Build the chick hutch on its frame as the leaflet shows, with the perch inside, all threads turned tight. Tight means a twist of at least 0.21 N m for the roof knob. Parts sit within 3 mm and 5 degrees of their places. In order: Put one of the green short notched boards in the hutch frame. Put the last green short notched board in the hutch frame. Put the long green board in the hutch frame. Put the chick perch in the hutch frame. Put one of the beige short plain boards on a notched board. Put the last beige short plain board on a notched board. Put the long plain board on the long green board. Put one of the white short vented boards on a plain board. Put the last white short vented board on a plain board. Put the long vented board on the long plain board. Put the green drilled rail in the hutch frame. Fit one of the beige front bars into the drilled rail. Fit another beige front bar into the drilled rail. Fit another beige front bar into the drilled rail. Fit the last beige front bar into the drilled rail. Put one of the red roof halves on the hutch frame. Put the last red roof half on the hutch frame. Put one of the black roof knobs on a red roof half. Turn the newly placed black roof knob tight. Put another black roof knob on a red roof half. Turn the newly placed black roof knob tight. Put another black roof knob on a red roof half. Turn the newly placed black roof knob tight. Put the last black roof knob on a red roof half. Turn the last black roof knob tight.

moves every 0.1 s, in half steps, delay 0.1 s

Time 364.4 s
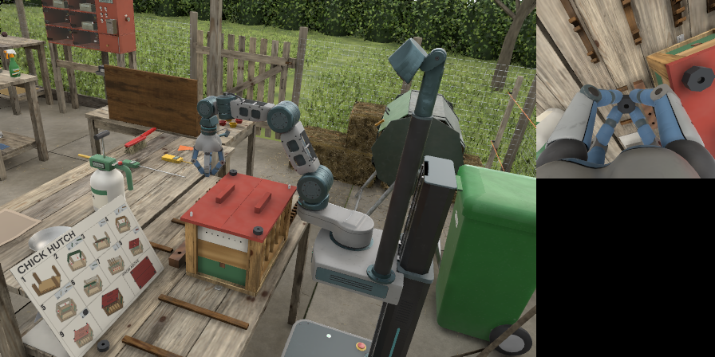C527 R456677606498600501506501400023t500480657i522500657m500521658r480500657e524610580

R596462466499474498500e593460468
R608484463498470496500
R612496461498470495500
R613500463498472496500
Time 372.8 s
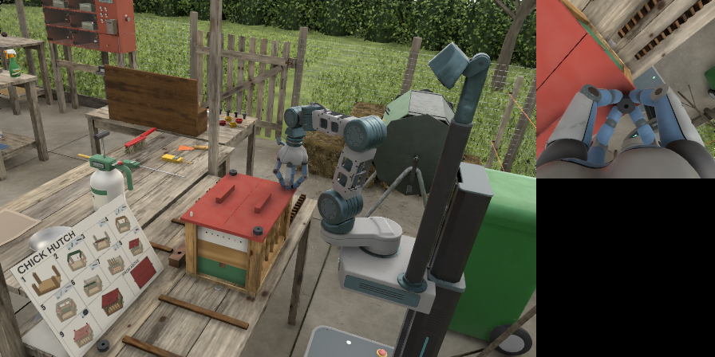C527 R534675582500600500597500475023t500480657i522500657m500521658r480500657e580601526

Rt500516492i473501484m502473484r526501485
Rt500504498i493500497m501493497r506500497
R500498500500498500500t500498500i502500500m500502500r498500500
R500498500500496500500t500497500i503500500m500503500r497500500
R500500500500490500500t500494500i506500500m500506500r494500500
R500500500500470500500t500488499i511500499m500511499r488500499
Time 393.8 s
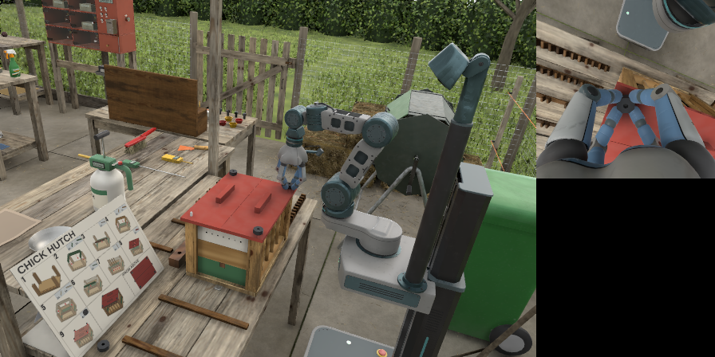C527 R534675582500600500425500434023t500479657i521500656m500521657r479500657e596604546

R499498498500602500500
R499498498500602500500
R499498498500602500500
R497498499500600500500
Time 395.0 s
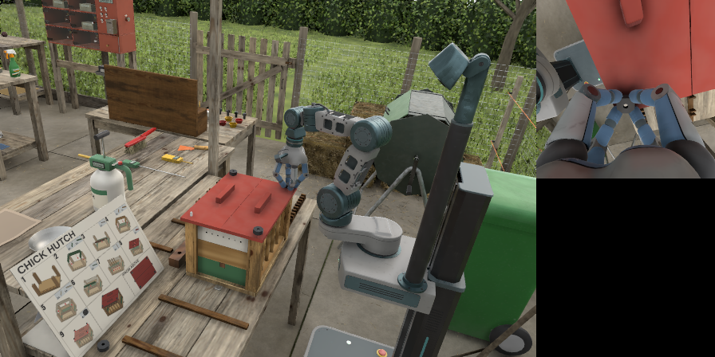C527 R534676582500600500494500600023t500479657i521500656m500521657r479500657e585602531

R497498499500538500500
R497498499501538502500
R497498499501538502500
R497498499500538500500
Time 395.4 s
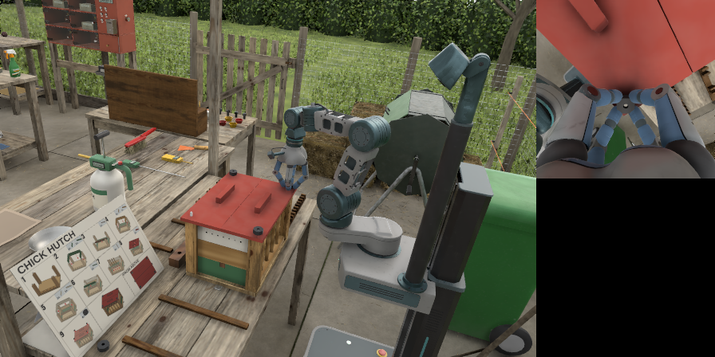C527 R534676582500600500525500597023t500479657i521500656m500521657r479500657e584602530

R497498499500538500500
R497498499500538500500
R497498499500538500500
R497498499500534500500
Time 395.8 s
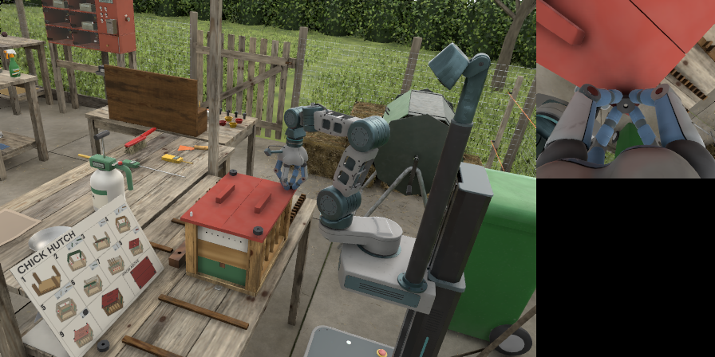C527 R534676582500600500551500586023t500479657i521500656m500521657r479500657e583602529

R497498499501524502500
R497498499501516502500
R500500500500498500500
hold
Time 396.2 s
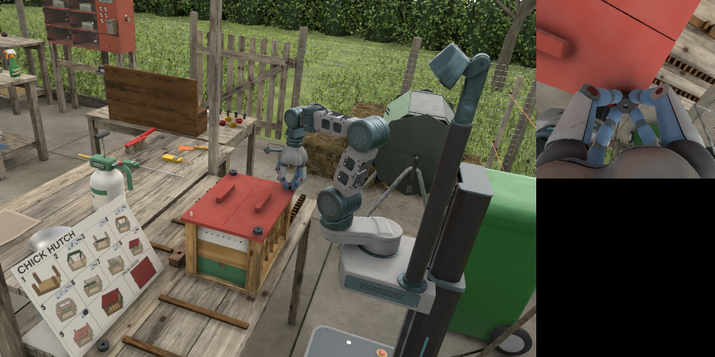C527 R534676582500600500566500575023t500479657i521500656m500521657r479500657e583602528

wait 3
Rt500520489i471500482m500469481r530500481
Rt500508496i488500494m500487494r512500494
Rt500499500i501500500m500501500r499500500
Rt500497500i503500500m500503500r497500500
Rt500496500i504500500m500505500r496500500
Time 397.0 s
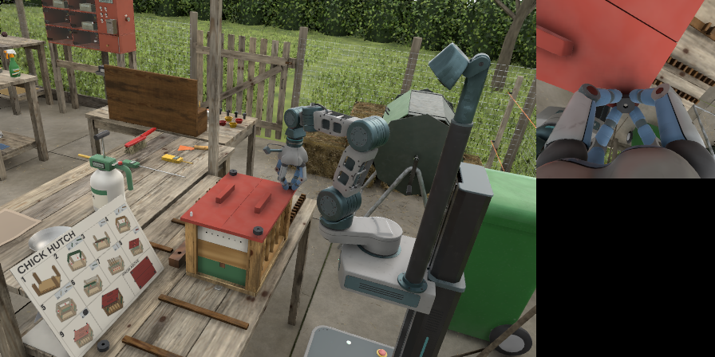C527 R534676582500600500563500577025t500478657i522500657m500522657r478500657e583602529

Rt500490500i510500500m500510500r490500500
Rm500510500
Rm500506500
R500496500
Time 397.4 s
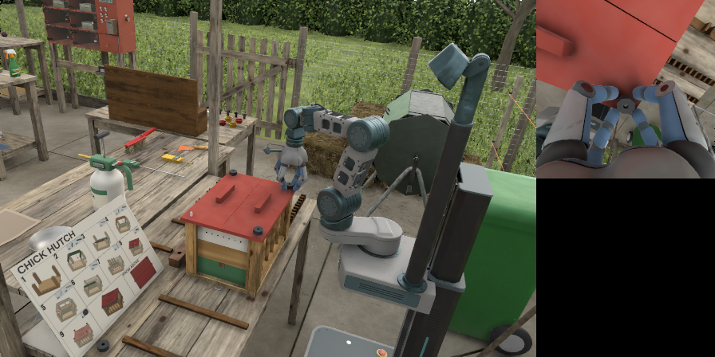C527 R534676582500600500563500577043t500469657i531500657m500531657r470500657e583602529

R500474500502500505500
R500452500505500511500
R502444499507500512500
R502452499507500510500
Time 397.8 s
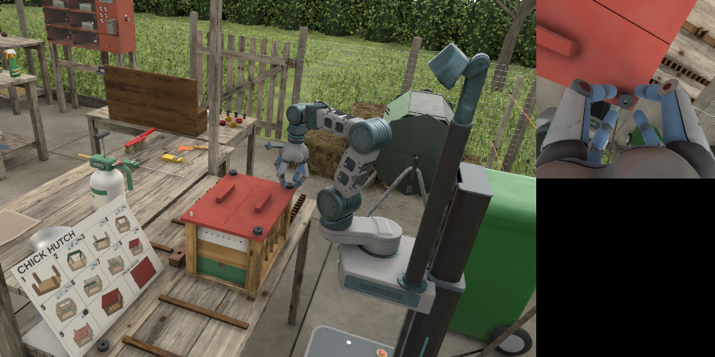C527 R534670582496600502563501577047t500467657i533500657m500533657r467500657e584603526

R500472500
hold
hold
hold
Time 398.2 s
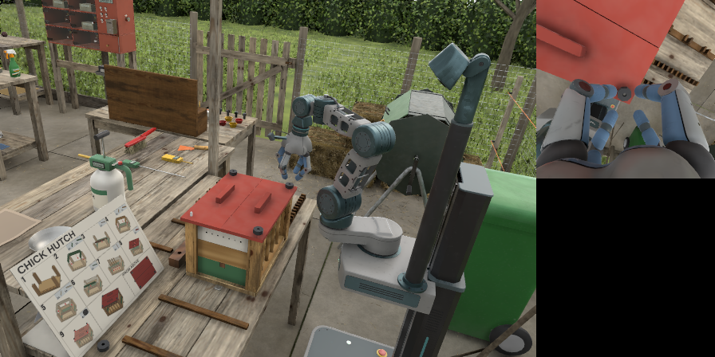C527 R534663582491599505563501577047t500467657i533500657m500533657r467500657e586604523

hold
B500500504
B500500512
B500500521
B500500529
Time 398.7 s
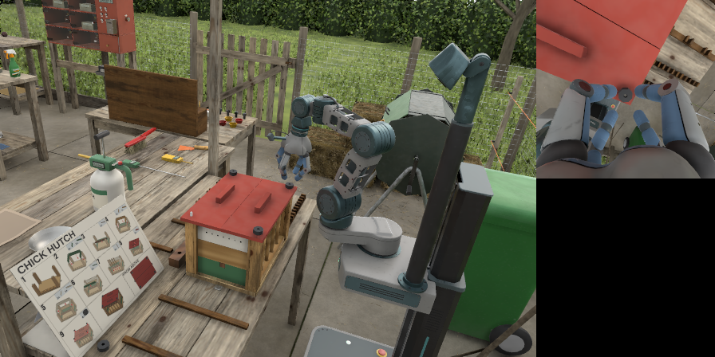C527 R533664580491600505562501578047t500467657i533500657m500533657r467500657e586604523

B500500537
B500500544
R501500497 B500500550
B500500556
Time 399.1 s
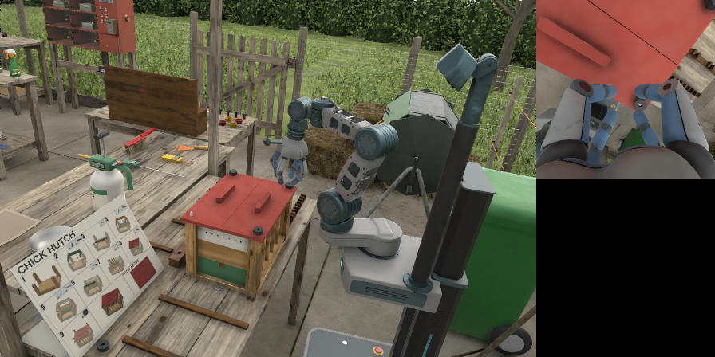C527 R529664570491600504553501585047t500467657i533500657m500533657r467500657e587604518

B500500562
B500500567
B500500571
B500500575
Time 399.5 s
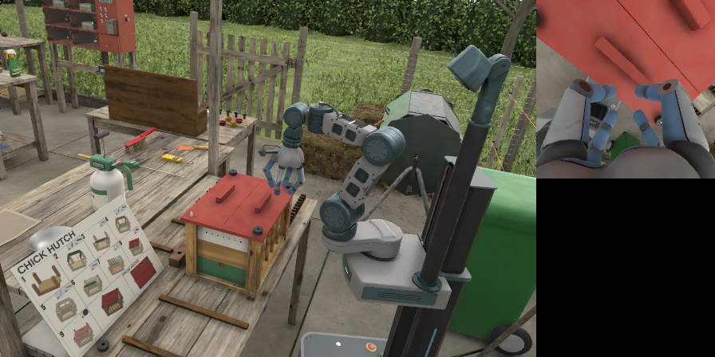C527 R524664550490600502536501593047t500467657i533500657m500533657r467500657e591604510

B500500577
R500498498 B500500579
B500500580
R500500500 B500500581
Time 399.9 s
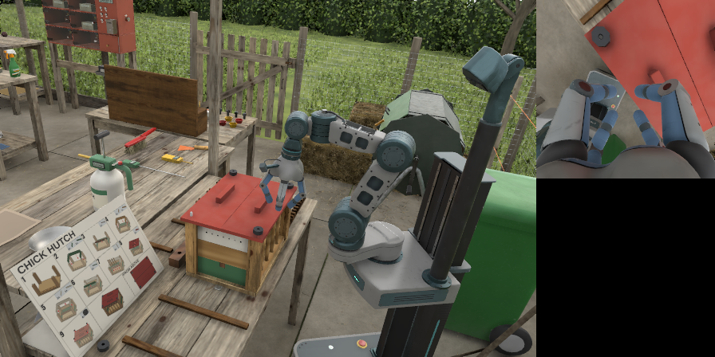C527 R524664521490600500510501599047t500467657i533500657m500533657r467500657e600604500

B500500580
B500500578
B500500576
B500500572
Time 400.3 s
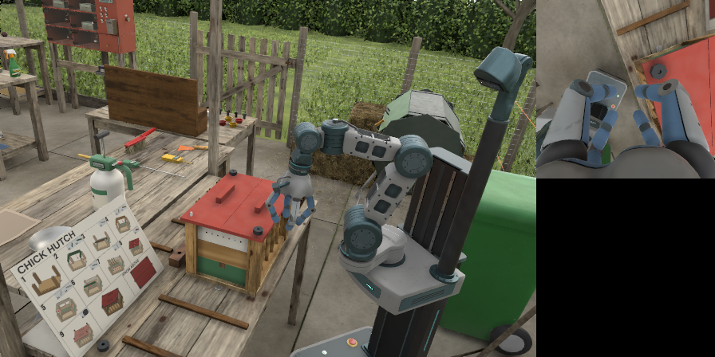C527 R529664499490600497488501599047t500467657i533500657m500533657r467500657e607604496

B500500568
B500500563
B500500557
B500500551
